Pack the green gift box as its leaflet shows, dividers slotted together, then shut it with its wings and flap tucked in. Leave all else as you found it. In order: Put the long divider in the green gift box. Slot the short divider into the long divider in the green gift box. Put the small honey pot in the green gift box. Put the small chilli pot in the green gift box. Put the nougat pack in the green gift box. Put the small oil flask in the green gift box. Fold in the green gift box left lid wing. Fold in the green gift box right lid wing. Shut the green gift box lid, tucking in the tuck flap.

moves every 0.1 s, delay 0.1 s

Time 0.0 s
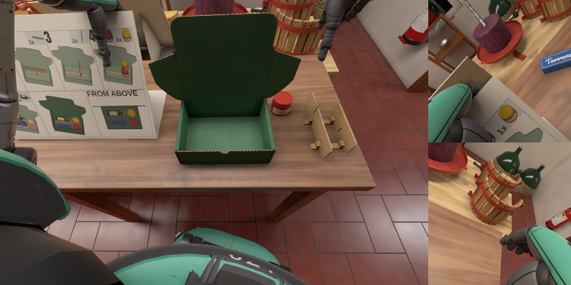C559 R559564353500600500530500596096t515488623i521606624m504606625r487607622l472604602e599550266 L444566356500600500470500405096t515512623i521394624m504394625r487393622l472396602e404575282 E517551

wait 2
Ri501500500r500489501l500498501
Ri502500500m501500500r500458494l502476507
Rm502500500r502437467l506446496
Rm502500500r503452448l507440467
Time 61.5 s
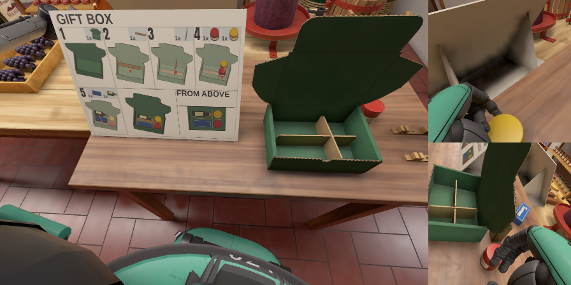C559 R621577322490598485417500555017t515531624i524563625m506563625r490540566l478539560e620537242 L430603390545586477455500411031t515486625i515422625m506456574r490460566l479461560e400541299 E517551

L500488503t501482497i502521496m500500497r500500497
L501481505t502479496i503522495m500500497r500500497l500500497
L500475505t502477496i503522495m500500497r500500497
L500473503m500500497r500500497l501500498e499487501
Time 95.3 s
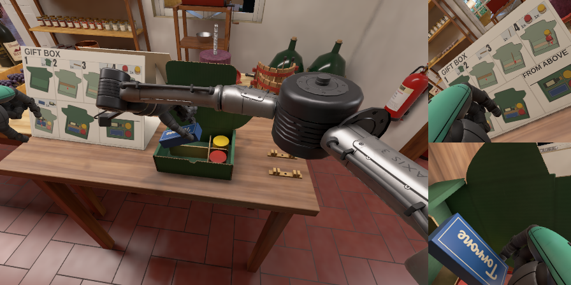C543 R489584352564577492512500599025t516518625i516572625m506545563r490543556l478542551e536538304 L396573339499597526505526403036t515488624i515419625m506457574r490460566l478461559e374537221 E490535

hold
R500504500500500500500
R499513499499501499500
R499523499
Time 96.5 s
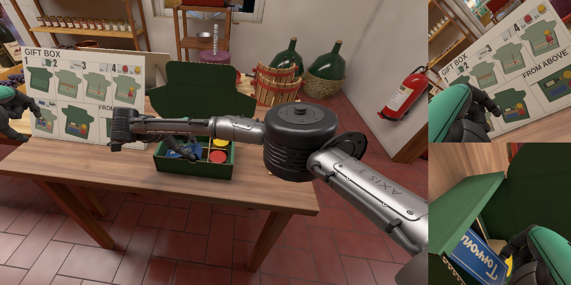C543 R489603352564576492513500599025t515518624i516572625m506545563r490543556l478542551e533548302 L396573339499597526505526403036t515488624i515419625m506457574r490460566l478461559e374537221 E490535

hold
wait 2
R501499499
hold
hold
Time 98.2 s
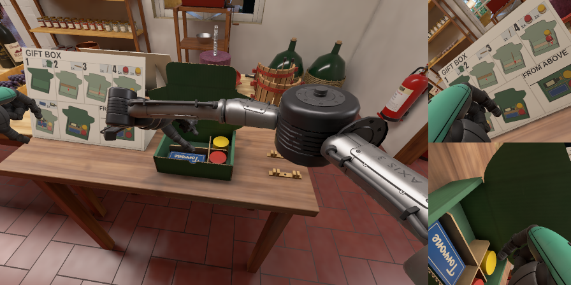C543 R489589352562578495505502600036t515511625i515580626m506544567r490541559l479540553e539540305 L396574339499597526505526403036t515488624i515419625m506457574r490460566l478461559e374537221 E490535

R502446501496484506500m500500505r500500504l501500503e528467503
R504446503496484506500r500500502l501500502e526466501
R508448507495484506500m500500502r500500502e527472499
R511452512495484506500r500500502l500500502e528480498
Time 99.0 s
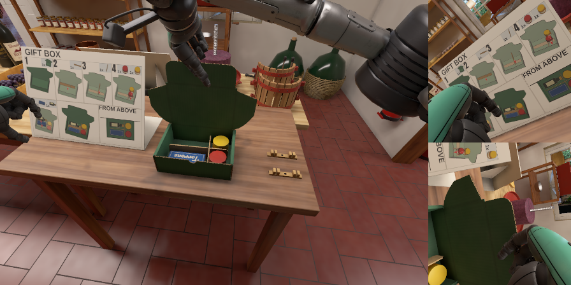C543 R496547360545589511458510590035t515512625i515581626m506544574r490540566l479539559e563520306 L396573339499597526505526403036t515488624i515419625m506457574r490460566l478461559e374537221 E490535

R529475536496484507500e516504499
R531484538496485507500e513504499
R530500538496484506500
R527515534497484506500
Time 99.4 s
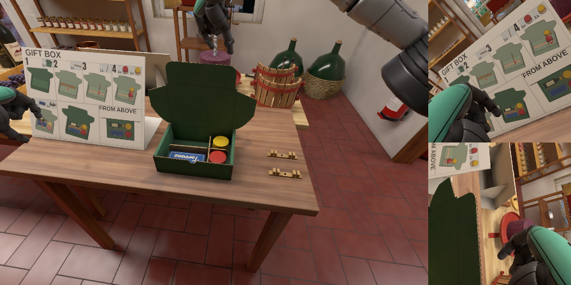C543 R507536376533593515437510577035t515512625i515581626m506544574r490540566l479539559e570520305 L396573339499597526505526403036t515488624i515419625m506457574r490460566l478461559e374537221 E490535

R520529525497484506500
R513537515497484506500
R509541509497484506500
R506542506496484507500
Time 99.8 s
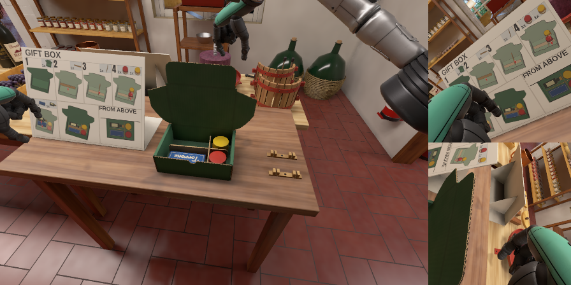C543 R516547387521596516419507559035t515512625i515581626m506544574r490540566l479539559e574528305 L396573339499597526505526403036t515488624i515419625m506457574r490460566l478461559e374537221 E490535

R505545504496484507500
R504548503496483507500
R503551502496483507500
R502551501496484506500e490519501
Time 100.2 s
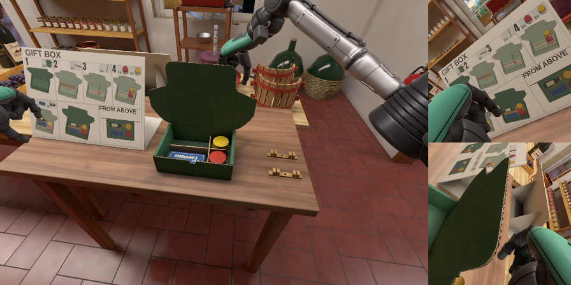C543 R518567389507599514407501537035t515512625i515581626m506544574r490540566l479539559e575539305 L396573339499597526505526404036t515488624i515419625m506457574r490460566l478461559e374537221 E490535

R501542501497488505500
R500530500498491504500
R500516499499495502500
hold
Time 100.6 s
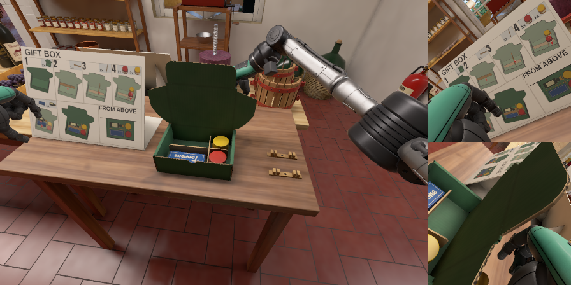C543 R518585389497599510402495519035t515512625i515581626m506544574r490540566l479539559e570546305 L396573339499597526505526403036t515488624i515419625m506457574r490460566l478461559e374537221 E490535

hold
R502503498t500503500i500497500
R504507497t500508500i500495500
R504510497t500505500i500495500
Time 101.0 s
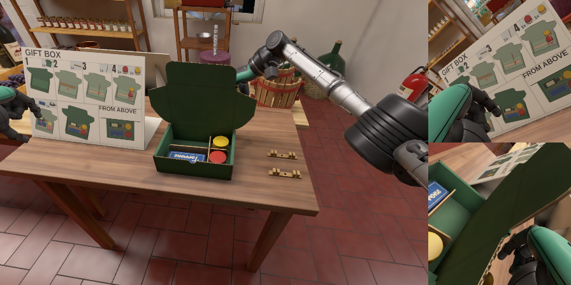C543 R518587389496599510402495517034t515513625i515580626m506544574r490540566l479539559e570547305 L396573339499597526505526404036t515488624i515419625m506457574r490460566l478461559e374537221 E490535

R502509499t500504500i500495500
Rt500504500i500495500
Rt500508499i500492499m500500499r500500499
Rt500502500i500498500m500500501r500499500
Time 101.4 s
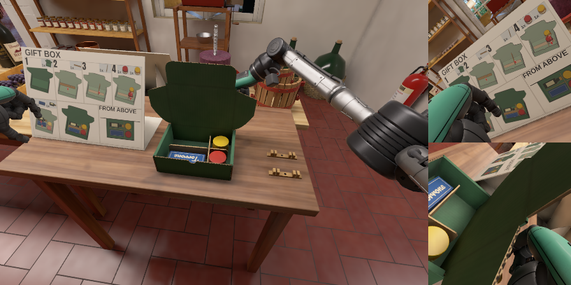C543 R519590388496599510402495517024t515519625i516573626m506544574r490540566l479539559e572549305 L396573339499597526505526403036t515488624i515419625m506457574r490460566l478461559e374537221 E490535

R500500499t500501500r500499500
Rt500499500m500500501r500500501
Rr500501500
Rt500503500i500496500
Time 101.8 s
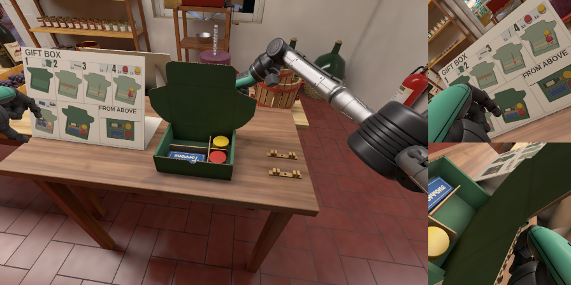C543 R519590388496599510402495517019t515523624i516571626m506544575r490540566l479539559e572549305 L396573339499597526505526403036t515488624i515419625m506457574r490460566l478461559e374537221 E490535

R500500500t500505500i500494500
R500501500t500505500
Rt500505500i500494500
Rt500504500i500494500
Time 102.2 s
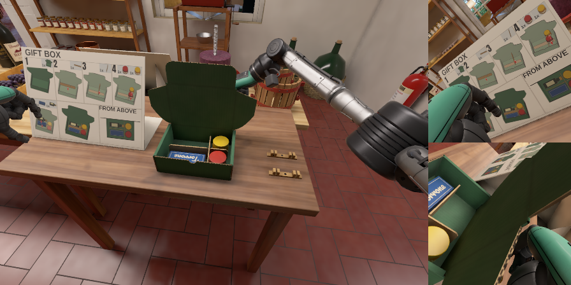C543 R519591388496599510402495517012t515528624i516566626m506544575r490541566l479539559e572549305 L396573339499597526505526403036t515488624i515419625m506457574r490460566l478461559e374537221 E490535

Rt500504500i500499500
Rt500506498i501492497m500500499r500500499
Rt501514496i502484495m500500497r500500497l500500498
Rt501519493i503478492l501500497
Ri503480493m500500497r500500497
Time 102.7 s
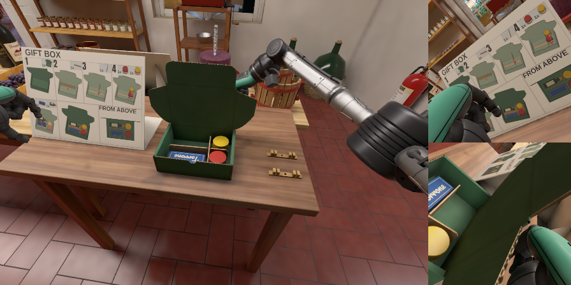C543 R519591388496599510402495517009t515530624i515563625m507544574r490541565l479539559e572549305 L396573339499597526505526403036t515488624i515419625m506457574r490460566l478461559e374537221 E490535

R500498500t502520493i504480493m500500497r500500497l501501497
R501492500m500500497r500500497
R503485499m500500497r500500497l500500498
R511476499500503501500m500500497r500500497l500500498
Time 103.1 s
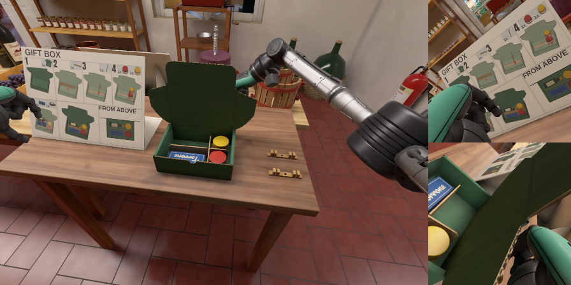C543 R519590388496599509402495517008t515530624i517563626m507544570r490540561l479540555e572548304 L396573339499597526505526403036t515488624i515419625m506457574r490460566l478461559e374537221 E490535

R521470498499506502500
R529472496498509502500m500500497r499501498l500501498
R533480495497511503500
R536489494496514505500t503520494m500500497r500501498e535500485
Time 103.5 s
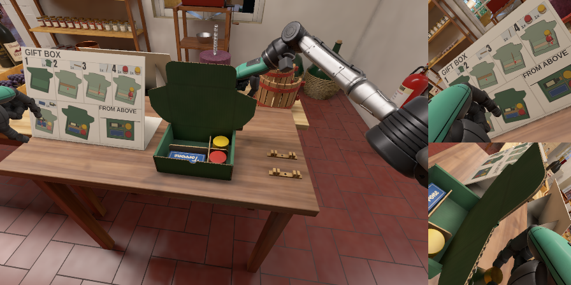C543 R527579388495600509404493525008t515530624i518563626m507544566r490541558l479540553e580546303 L396573339499597526505526404036t515488624i515419625m506457574r490460566l478461559e374537221 E490535

R538494493496517505500
R538497491496517505500m500501498r500501499l500501499
R536496489496517505500
R530494484496518505500
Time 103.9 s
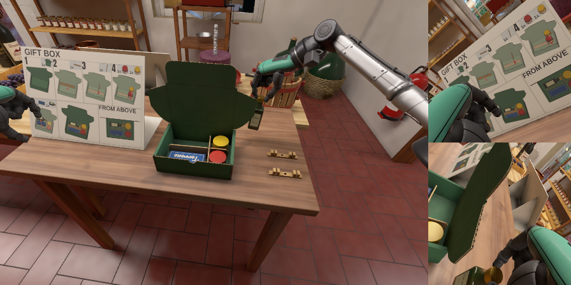C543 R543576384490599505413488547008t515530624i518563626m507544563r490542556l479541552e595547295 L396573339499597526505526403036t515488624i515419625m506457574r490460566l478461559e374537221 E490535

R522492477496517505500
R510489465497516505500
R498486454497514504500t504520493r500501499
R485485451497513504500
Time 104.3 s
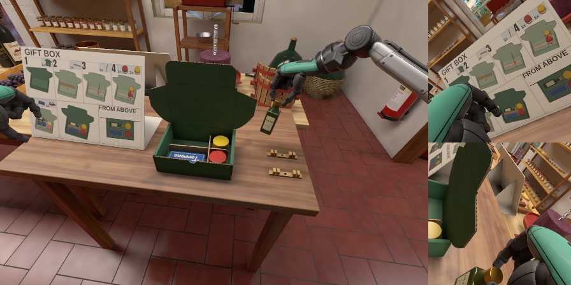C543 R552573374483599504429485569009t515530624i518563626m507545562r490542556l478541551e610547282 L396573339499597526505526403036t515488624i515419625m506457574r490460566l478461559e374537221 E490535

R477486454496513504500
R472489465496514505500
R469491477496516506500e503493496
R468494487496517506500
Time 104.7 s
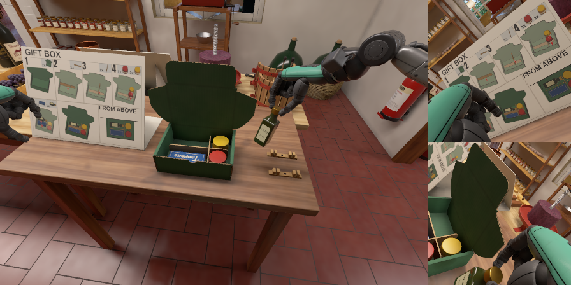C543 R543567356478598504445485582008t516530624i518563626m507545562r490543556l478541551e619542271 L396573339499597526505526404036t515488624i515419625m506457574r490460566l478461559e374537221 E490535

R469496494496517505500
R467499500495517505500t504519493i501479492
R465499504496518506500
R464499506496518506500
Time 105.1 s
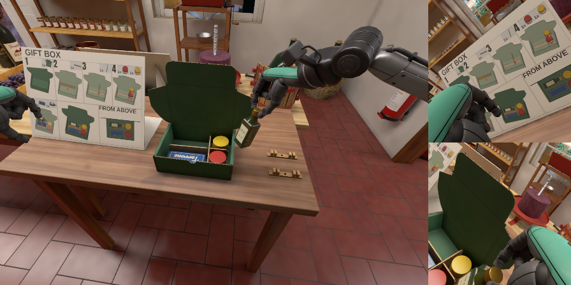C543 R529566353472596504469487594009t516530624i517563626m507545562r490543556l478541551e616543276 L396573339499597526505526403036t515488624i515419625m506457574r490460566l478461559e374537221 E490535

R465499506496518505500
R467500507497517505500
R468501507497517505500
R466503510497513504500
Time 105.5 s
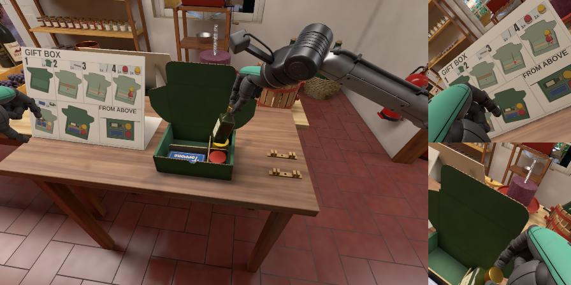C543 R514566355465594507496491600009t517530624i515563626m507545562r490543556l478541551e604548288 L396573339499597526505526403036t515488624i515419625m506457574r490460566l478461559e374537221 E490535

R461506513499508502500e463504524
R460507515500505501500e462502522
R461508516500504501500e462503518
R467508515499504501500t501520494e466503514
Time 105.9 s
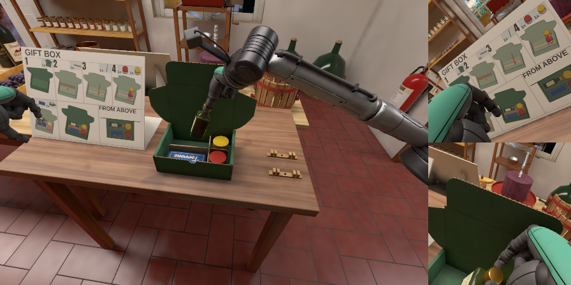C543 R498569361463592509510494599009t517530624i515563626m507545562r490543556l478541551e589550298 L396573339499597526505526403036t515488624i515419625m506457574r490460566l478461559e374537221 E490535

R475505511500503501500e474502509
R487503506500502501500e486502504
R496500502e496500501
hold
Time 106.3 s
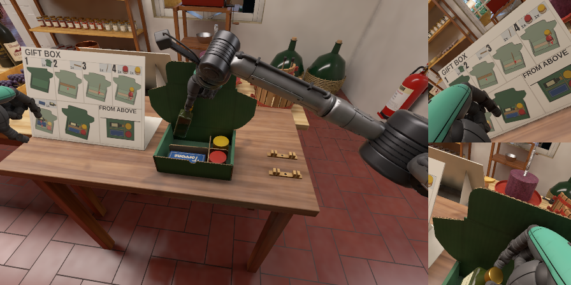C543 R487572366462592510515496599009t517530624i515562626m507545562r490543556l478541551e577551303 L396573339499597526505526403036t515488624i515419625m506457574r490460566l478461559e374537221 E490535

hold
R493503502500499500500
R486508504500498500500
R488517503
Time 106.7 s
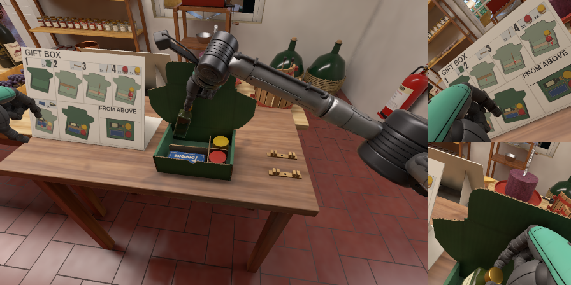C543 R485573367462592510515496599009t517530624i515563626m507545562r490543556l478541551e576551303 L396573339499597526505526403036t515488624i515419625m506457574r490460566l478461559e374537221 E490535

R494524501
R499527500t501520493
R500526500
R500522500
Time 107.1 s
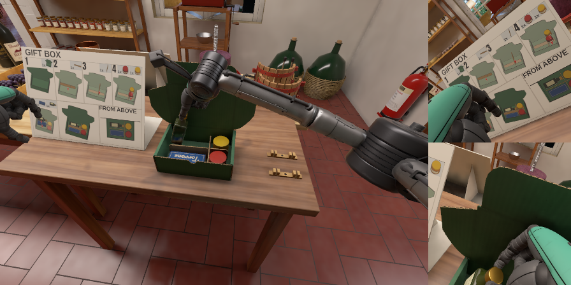C543 R482582368462592509514496599009t516530624i515563626m507545562r490543556l478541551e573555302 L396573339499597526505526403036t515488624i515419625m506457574r490460566l478461559e374537221 E490535

R501516499
R506510498e508502497
R512507498e513500496
R516506498
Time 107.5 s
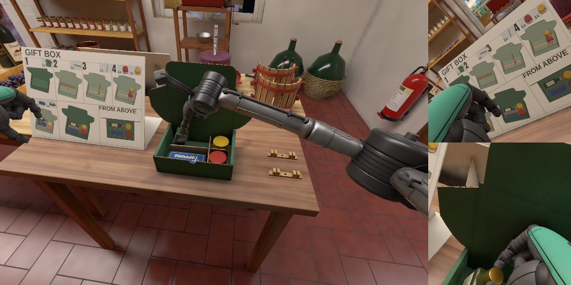C543 R483590367462592509514496599009t516530624i515563626m507545562r490543556l478541551e575558301 L396573339499597526505526403036t515488624i515419625m506457574r490460566l478461559e374537221 E490535

R516507497
R515508497
R515509498
R514510498t500519493
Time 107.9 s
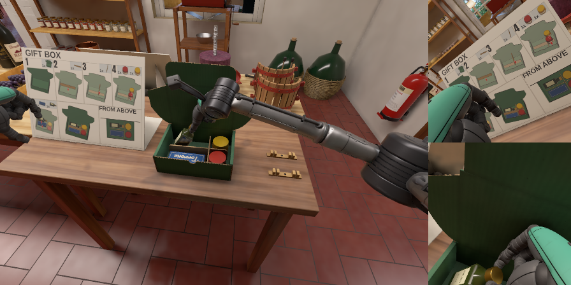C543 R490592367462592510514495599008t516530624i515563626m507545562r490543556l478541551e581559299 L396573339499597526505526404036t515488624i515419625m506457574r490460566l478461559e374537221 E490535

R513512498
R510514498
R507517498
R503517499
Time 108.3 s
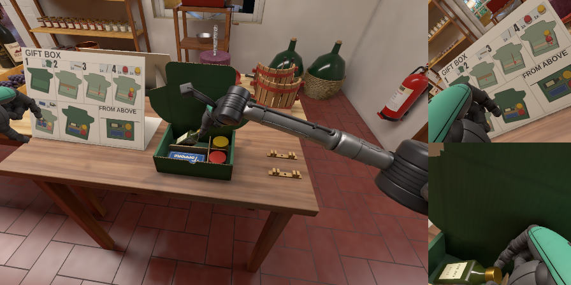C543 R495597366462592509514496599008t516530624i515563626m507545562r490543556l478541551e586560296 L396573339499597526505526404036t515488624i515419625m506457574r490460566l478461559e374537221 E490535

R502517499
R502515499
R502513499
R501508500
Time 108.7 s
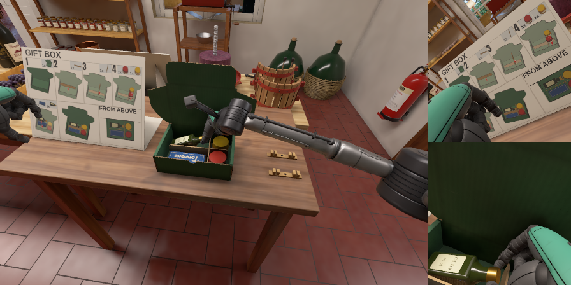C543 R497604366462592509514496599008t516530624i515563626m507545562r490543556l478541551e587563295 L396573339499597526505526403036t515488624i515419625m506457574r490460566l478461559e374537221 E490535

R500502500500499500500
Re501496501
hold
hold
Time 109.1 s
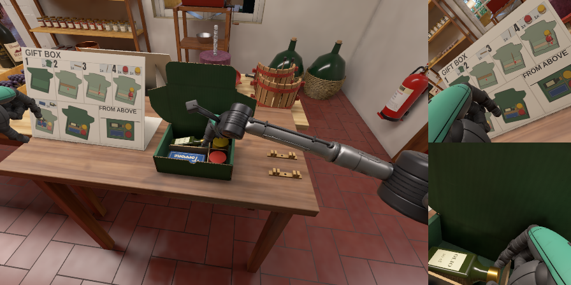C543 R497606366462592509513496599008t516531624i515563626m507545562r490543556l478541551e587563294 L396573339499597526505526404036t515488624i515419625m506457574r490460566l478461559e374537221 E490535

Rt500514496i503484495 L510502504501497496500
R500498500t500505499i501494499 L521505509503494491500
Rt500499500i500501500 L529507512504493488500
R500497500t500499500 L532508513505492486500
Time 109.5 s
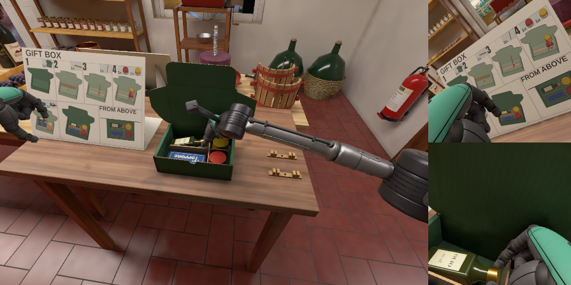C543 R497606366462592509513496599009t515530624i515563626m507545562r490543556l478541551e587563295 L400575341504596528511527404036t515488624i515419625m506457574r490460566l478461559e374538223 E490535

R500489500t500498500i500501500 L533508514505491485500
R501480498500500499500t500497500i500504500m500500501r500500501l500500501 L533509514505490485500
R508481492499496496500t500495500i500506500m500499505r500499504l500500503 L533509514505490486500
R516486485498492492500m500499504r500497505l500499503 L533509513505491486500
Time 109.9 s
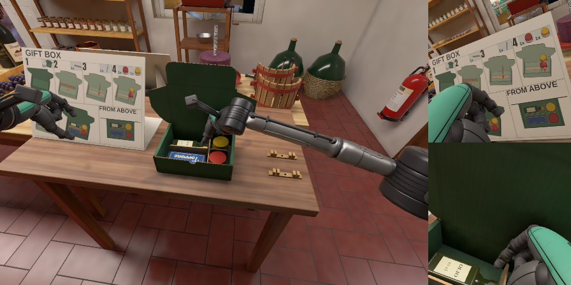C543 R497601365462592509513496599013t515528624i515565626m507545563r490543556l478541551e587562295 L415578347520591536529529409036t515488624i515419625m506457574r490460566l478461559e376542230 E490535

R521490481497489489500m500498508r500498506l501498505 L534508513505491485500
R523492479497488488500m500499507r500499503l500499503 L534508514505491485500e509515522
R523493478497488488500r500500502l500500503 L534510514505491486500e511516523
R523494477497488487500r500500502l500500502 L534510514505490486500
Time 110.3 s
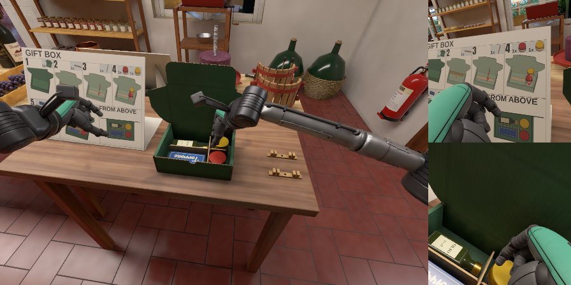C543 R506596358475597501498498600017t515524624i515570626m507543571r490540562l478540556e594556293 L430581354533583546547527416036t515488624i515419625m506457574r490460566l478461559e379548239 E490535

R523493478497488487500m499501501 L533509513505490485500
R523494478496488488500r500500502 L533510513505491485500
R520494481496490489500r500500502l501500501e512487494 L534510513505491486500
R516495485497492491500m500500501 L534509514505490486500
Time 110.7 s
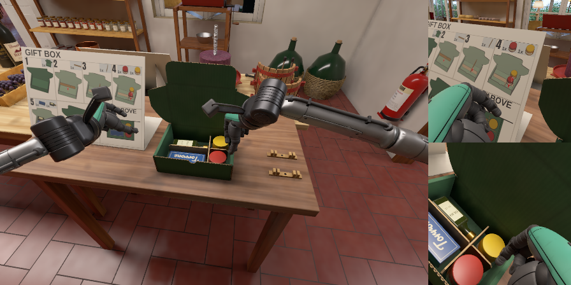C543 R516594348494600494481504598018t515524624i515570626m506543573r490540564l478540558e602551289 L445585360543571556564521426036t515488624i515419625m506457574r490460566l478461559e386557248 E490535

R509497491498495495500 L534510514505491486500e526523521
Rl500499501 L532510512504492486500
L524507509503493489500
R499500500500500500500 L515504506503495494500
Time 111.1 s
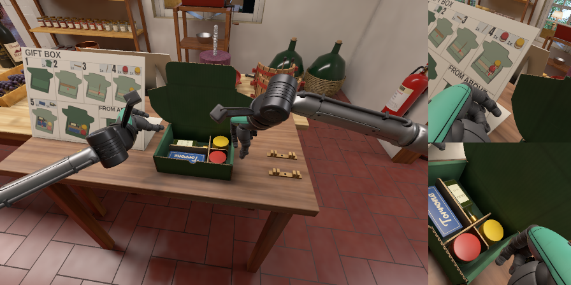C543 R521593343502600491474509596018t515524624i515570626m506543574r490540566l479539559e604549288 L460589366548557567576511436036t515488624i515419625m506457574r490460566l478461559e396567257 E490535

L508502502502498497500
hold
hold
hold
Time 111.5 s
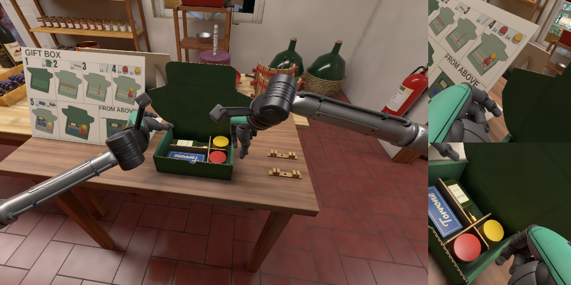C543 R521593343502600491474509596018t515524624i515570626m506543574r490540566l479539560e604549288 L464590368549552570579507440036t515488624i515419625m506457574r490460566l478461559e401571259 E490535

hold
Lt505498501i500496500m500500501
Lt529483499i501481498m499501515r500501505l500500501
Lt550460487i505460489m497472545r498491535l500501513
Lt547440469i508451478m497419543r493448553l493478540
Lt518432456i509465480m499399512r493404528l482435536
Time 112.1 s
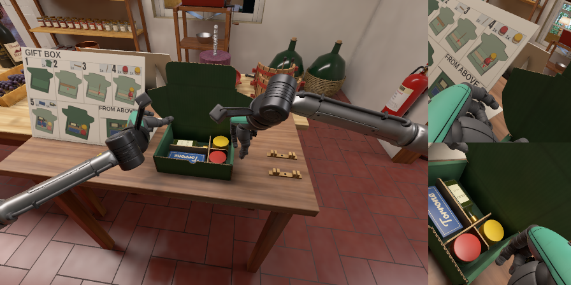C543 R521593343502600491474509596018t515524624i515570626m506543574r490540566l479539560e604549288 L464590368549552570579507440031t547471623i517397622m505454597r490461579l479462563e401571259 E490535

Lt490446462i507483487m501427485r495414498l481420508
Lt484471479i504492493r499454482l488445487
Lt490490494i502497497m501495495r500488491l498483491
Lt496503506i501507506m500525514r501508505l500498498
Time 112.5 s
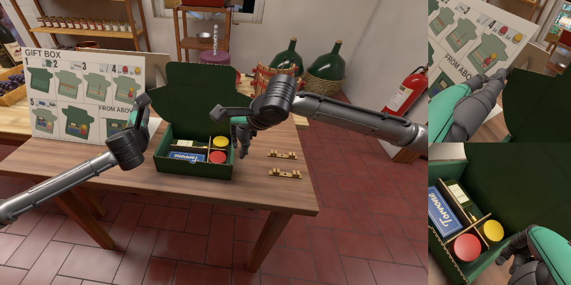C543 R521593343502600491474509596018t515524624i515570626m506543574r490540566l479539560e604549288 L464590368549552570579507440028t561400576i526360601m504353609r483364606l460384592e401571259 E490535

Lt493512514i502514512m500580512r503554517l502519511
Lt484518516i502526518m501601471r506593490l511561508
Lt477518512i502520513m501571443r506582449l517577475
Lt483512507r503540440l513553453
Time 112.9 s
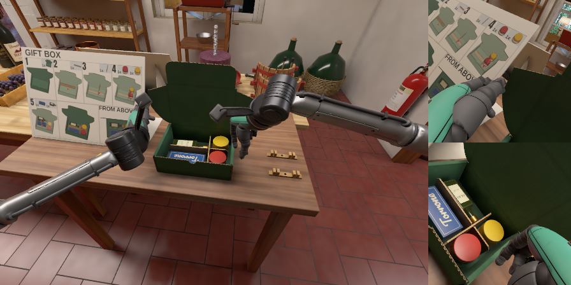C543 R521593343502600491474509596018t515524624i515570626m506543574r490540566l479539560e604549288 L464590368549552570579507440000t550410589i529375613m505436616r487423619l465410604e401571259 E490535

Lt491506502i500507503l508516459
Lt499502500m500500493
Lt500501499m500499495l501499495
Rt504502501i500502500m500500501 Lm500499496
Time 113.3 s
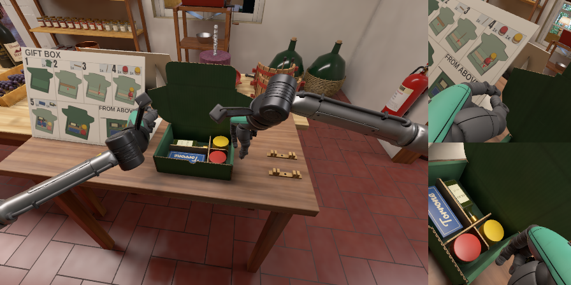C543 R521593343502600491474509596018t515524624i515570626m506543574r490540566l479539560e604549288 L464590368549552570579507440000t533421595i529390621m505461568r490463559l478463556e401571259 E490535

Rt527514498i500521499m500501514r500499505l500500501
Rt546534486i501549490m498529546r498509535l499500514
Rt545551469i505558479m496582543r494552553l493523540
Rt520559458i509546474m499600511r493596528l482566535
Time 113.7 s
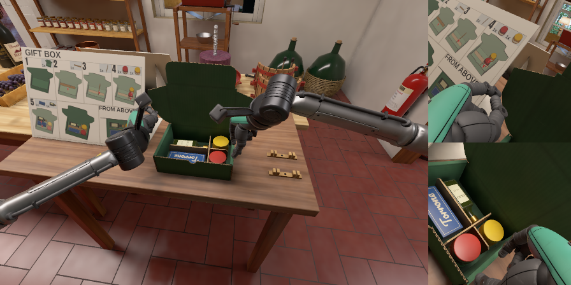C543 R521593343502600491474509596018t544538622i515595625m505547597r490539579l478538564e604549288 L464590368549552570579507440000t533422594i529390621m505460564r490463559l478463554e401571259 E490535

Rt495548463i509524482m501572484r495586498l481580507
Ri506511490m502529483r498546482l486556484
Rt491507496i503502498m501505495r500512491
Rt497497506i502492508m500476514r501493505l499503497
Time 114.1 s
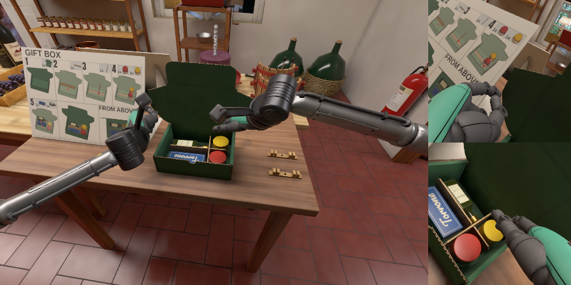C543 R521593343502600491474509596029t562601575i525642598m504647608r483636606l459617591e604549288 L464590368549552570579507440000t533422594i529390621m505460564r490463559l478463554e401571259 E490535

Rt494489513i503482516m500420512r503446517l502482512
Rt485483516i502477518m501399472r506406490l512437513
Rt476482512i502482512m501428444r506417449l519420478
Rt480489506i501489506r503460440l515444454
